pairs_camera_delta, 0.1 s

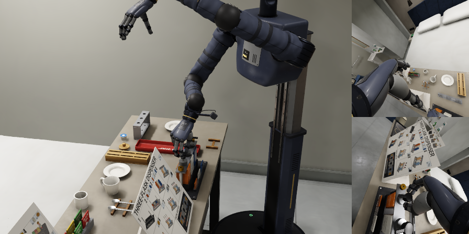R 32 150 1941, -2 87 49, -58 39 -72, 30, tips 16 25 124, 24 70 126, 6 70 126, -10 42 56, -22 42 51. L -153 -324 1789, 2 89 45, 89 -22 40, 96, tips 15 12 123, 21 -106 124, 4 -106 125, -13 -107 122, -28 -104 102. Base. Camera 1183, -2 -89 -45

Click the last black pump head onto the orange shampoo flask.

R: position x=+0 y=+0 z=+0 grip=+10 thumb thumb_x=-1 thumb_y=-6 thumb_z=+0 index index_x=+0 index_y=+5 index_z=+0 middle middle_x=+0 middle_y=+5 middle_z=+0 ring ring_x=+0 ring_y=-2 ring_z=+6 little little_x=+0 little_y=-1 little_z=+3 | L: position x=+0 y=+0 z=+0 rotation rx=+0.0 ry=+0.0 rz=+0.1 | base forward=+0 left=+0 turn_left=+0.0
